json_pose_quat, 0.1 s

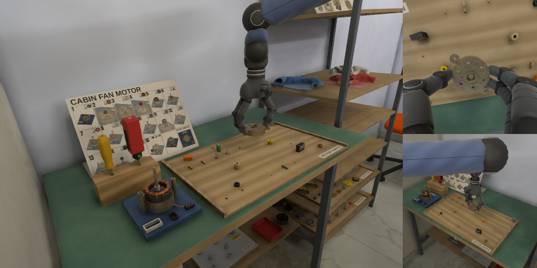R 787 -349 110, 0 0 -100, 26 97 0, 70, tips 0 -46 176, 15 47 178, -15 46 178. Base. Camera 193 267 445, 78 -50 -39, -56 -82 -7
{"arm": {"position": [0.787, -0.349, 0.110], "rotation": [0.001, 0.132, 0.991, -0.001], "gripper": 0.070, "thumb": [0.000, -0.046, 0.176], "index": [0.015, 0.047, 0.178], "middle": [-0.015, 0.046, 0.178]}, "base": [0.000, 0.000, 0.000]}

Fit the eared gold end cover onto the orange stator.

{"arm": {"position": [0.778, -0.289, 0.122], "rotation": [-0.004, 0.049, 0.999, 0.004], "gripper": 0.055, "thumb": [0.000, -0.024, 0.171], "index": [0.015, 0.028, 0.175], "middle": [-0.015, 0.028, 0.175]}}
